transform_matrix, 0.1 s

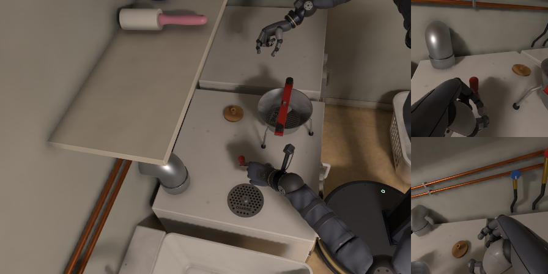R 537 -411 1055, 28 74 -61, 94 -35 0, 27, tips 15 18 124, 15 75 125, 7 43 74, -10 40 66, -21 39 59. L 565 21 913, -11 -61 -78, -98 18 0, 8, tips 16 -30 124, 15 -62 126, 6 -44 69, -10 -40 61, -21 -40 55. Base. Camera 591 599 1915, 15 -57 -81, -99 -7 -13
right matrix: 0.216 0.936 0.278 0.537 0.574 -0.352 0.739 -0.411 0.790 0.000 -0.613 1.055; gripper: 0.027; thumb: 0.015 0.018 0.124; index: 0.015 0.075 0.125; middle: 0.007 0.043 0.074; ring: -0.010 0.040 0.066; little: -0.021 0.039 0.059
left matrix: -0.142 -0.984 -0.112 0.565 -0.770 0.181 -0.612 0.021 0.622 -0.001 -0.783 0.913; gripper: 0.008; thumb: 0.016 -0.030 0.124; index: 0.015 -0.062 0.126; middle: 0.006 -0.044 0.069; ring: -0.010 -0.040 0.061; little: -0.021 -0.040 0.055
base: 0.000 0.000 0.000

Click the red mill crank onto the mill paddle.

right middle: 0.007 0.044 0.074
left matrix: -0.144 -0.983 -0.112 0.565 -0.769 0.182 -0.613 0.021 0.623 -0.002 -0.782 0.927; gripper: 0.000; thumb: 0.016 -0.040 0.122; index: 0.017 -0.051 0.122; middle: 0.006 -0.044 0.066; ring: -0.010 -0.040 0.059; little: -0.021 -0.040 0.053
